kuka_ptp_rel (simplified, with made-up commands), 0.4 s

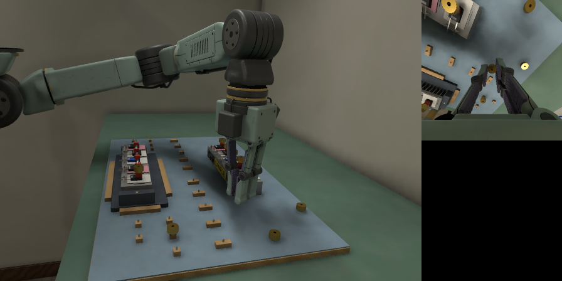R joints 10 102 81 88 78 100 -109, 538 -450 68, 0 0 -100, 15 -99 0, 16. Torso joints 569. Base. Camera 214 -783 292, 58 76 -29, 80 -60 5

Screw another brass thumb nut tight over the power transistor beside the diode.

PTP_REL {A1 -10.65, A2 4.38, A3 -6.87, A4 14.81, A5 -8.25, A6 1.32, A7 -8.67}
GRIP(11.0)
